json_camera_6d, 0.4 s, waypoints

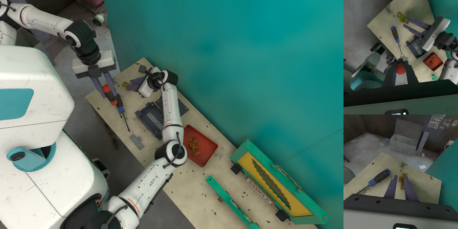R -186 -134 1136, -67 0 75, 44 -81 39, 24. L -231 -80 913, 13 58 80, 97 -25 2, 28. Base. Camera 1049, 4 -42 -91
{"right": {"position": [-0.186, -0.134, 1.136], "rotation": [-0.603, -0.587, -0.539, 0.438, -0.809, 0.391], "gripper": 0.024}, "left": {"position": [-0.231, -0.080, 0.913], "rotation": [-0.211, -0.775, 0.596, 0.969, -0.247, 0.022], "gripper": 0.028}, "base": [0.000, 0.000, 0.000]}

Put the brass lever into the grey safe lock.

{"right": {"position": [-0.209, -0.130, 1.172], "rotation": [-0.603, -0.587, -0.540, 0.439, -0.809, 0.391], "gripper": 0.024}, "left": {"position": [-0.231, -0.080, 0.913], "rotation": [-0.211, -0.775, 0.596, 0.969, -0.247, 0.022], "gripper": 0.000}, "base": [0.000, 0.000, 0.000]}
